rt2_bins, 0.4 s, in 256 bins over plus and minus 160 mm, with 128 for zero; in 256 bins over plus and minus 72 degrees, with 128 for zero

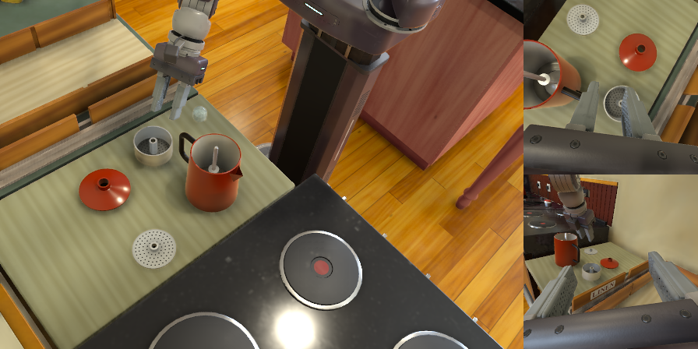R 233 -351 283, 71 70 -7, 68 -66 33, 94. L 435 -26 185, 49 19 -85, 35 -94 -1, 32. Base. Camera 835 505 930, -48 -32 -81, -71 69 15

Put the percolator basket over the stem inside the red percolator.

0 128 128 128 128 128 128 0 133 102 74 127 130 132 168 128 128 128
